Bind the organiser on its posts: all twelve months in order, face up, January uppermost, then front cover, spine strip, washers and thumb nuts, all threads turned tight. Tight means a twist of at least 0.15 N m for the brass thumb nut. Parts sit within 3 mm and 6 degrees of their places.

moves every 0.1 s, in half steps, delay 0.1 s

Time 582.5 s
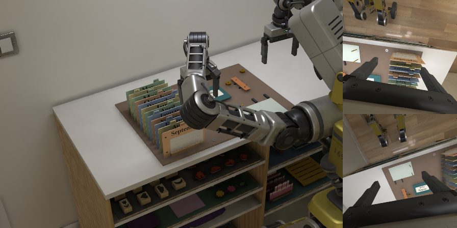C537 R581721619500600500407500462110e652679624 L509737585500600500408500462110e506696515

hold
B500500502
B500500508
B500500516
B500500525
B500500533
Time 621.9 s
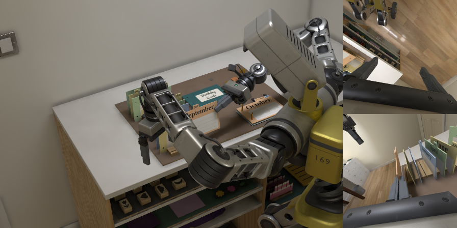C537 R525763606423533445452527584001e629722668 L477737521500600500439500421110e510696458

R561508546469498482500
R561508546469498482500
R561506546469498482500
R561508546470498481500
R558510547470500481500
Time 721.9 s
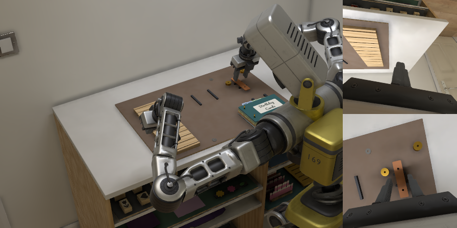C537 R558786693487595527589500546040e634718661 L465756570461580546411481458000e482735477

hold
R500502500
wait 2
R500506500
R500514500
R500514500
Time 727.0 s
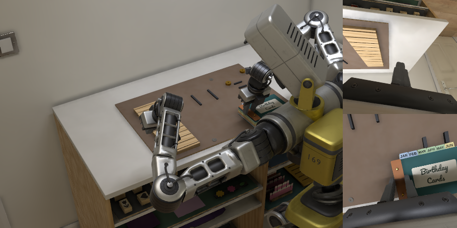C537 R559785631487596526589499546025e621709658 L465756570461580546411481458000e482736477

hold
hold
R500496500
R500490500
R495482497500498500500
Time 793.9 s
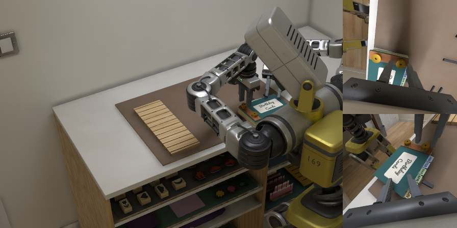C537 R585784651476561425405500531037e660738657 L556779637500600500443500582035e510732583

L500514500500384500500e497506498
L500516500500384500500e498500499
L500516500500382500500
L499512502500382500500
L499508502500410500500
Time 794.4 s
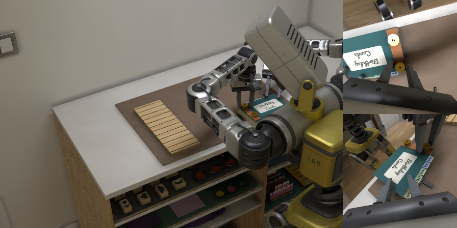C537 R585784651476561425405500531037e660738657 L556783637500600500401500485035e510733583

L500504500500456500500
hold
hold
L500500500500502500481
hold
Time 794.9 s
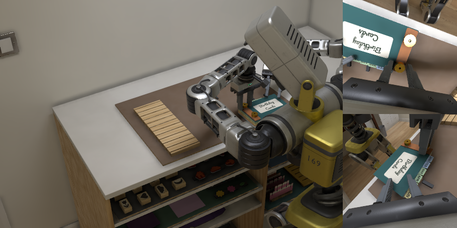C537 R585784651476561425405500531037e660738657 L556784637500600500416500446035e509734583

hold
hold
L501502503500508500500
L501502503500546500500
L499502502500588500500
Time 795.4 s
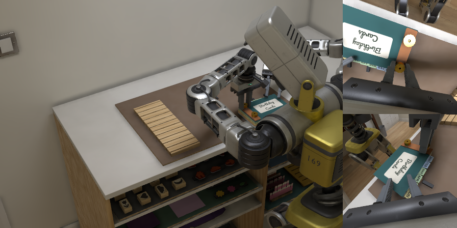C537 R585784651476562425405500531037e660738657 L556784637500600500414500449024e510734583

L499502502500608500500e500494500
L502500501500612500500
L502500501500612500500
L502500501500612500500
L502500501500610500500
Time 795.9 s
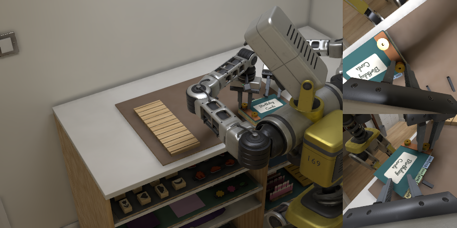C537 R585784651476561425405500531037e660738657 L556784637500600500409500540024e509734583

L502500501500610500500e500498500
L502500501500612500500
L502500501500612500500
L502500501500612500500e502494501
L502500501500612500500
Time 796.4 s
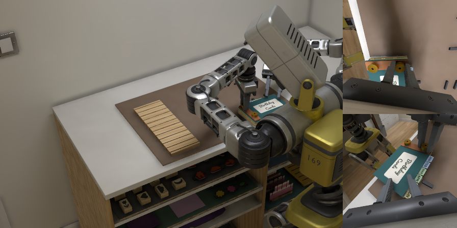C537 R585784651476561425405500531037e660737657 L556784638500600500490500599024e509734583

L502500501500610500500
L503500499500610500500
L503500499500612500500
L503500499500612500500e500494500
L501500498500612500500
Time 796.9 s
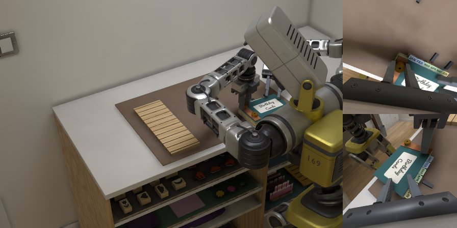C537 R585784651476561425405500531037e660738657 L556784638500600500581500558024e509735582

L501500498499612502500
L501500498499610502500
L500500500498602499500
L500500500498564499500
L500500500500524500500
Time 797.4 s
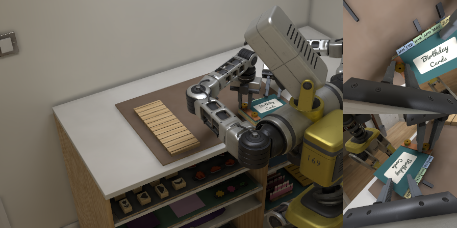C537 R585784651476561425405500531037e660737657 L556784638500600500592500460024e509735583

hold
hold
L500500500500498500510
hold
hold
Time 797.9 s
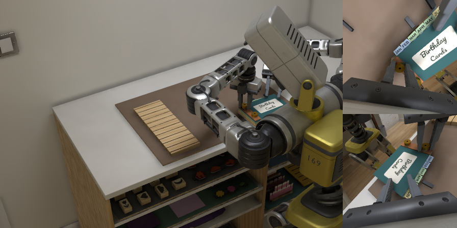C537 R585784651476561425405500531037e660737657 L556784638500600500587500451024e509735583

hold
L500500500500492500500
L500500500500452500500e500492500
L499502502500410500500
L499500502500390500500
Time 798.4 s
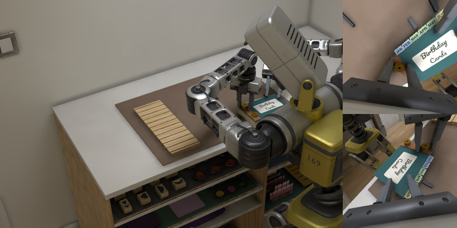C537 R585784651476561425405500531037e660737657 L556784637500600500594500465034e509734582

L500500500500386500500
L500500500500386500500e500498500
L500502500500386500500
L499502502500386500500
L500500500500386500500e502498501
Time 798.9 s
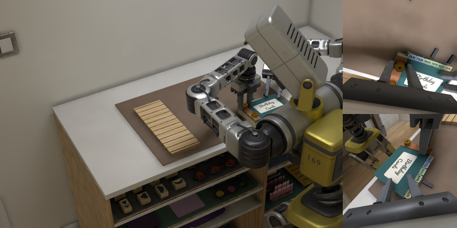C537 R585784651476561425405500531037e660737657 L556784637500600500576500565034e509734582

L502500501500386500500
L500500500500386500500
Re499500502 L500500500500386500500e500498500
L500500500500386500500
L499500502500386500500
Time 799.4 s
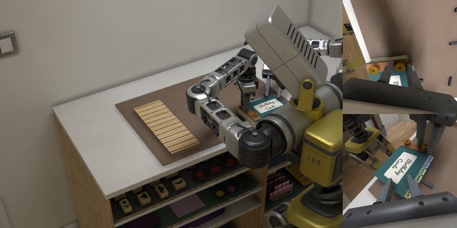C537 R585784651476561425405500531037e660737657 L556784637500600500478500598034e509734583

L499500502501386498500e497500498
L500500500501386498500
L500502500500386500500
Re500504500 L500502500498386499500e502496501
L500500500500386500500
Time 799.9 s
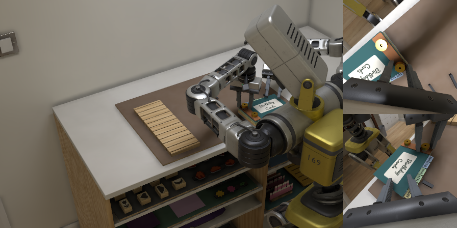C537 R585784651475562425405500531037e660736657 L556784637500600500404500526034e509735583

L499500502500386500500
L502500501500386500500
L500500500500386500500e500500500
L500500500500386500500
L499500502500386500500e500498500
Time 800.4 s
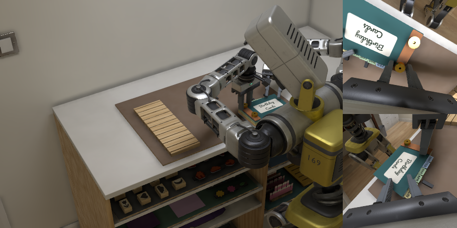C537 R585784651475562425405500531037e660737657 L556784637500600500431500427034e510734583

Re504506498 L500502500500386500500
L500502500500386500500
L500500500500394500500e500498500
L499500502500434500500
hold
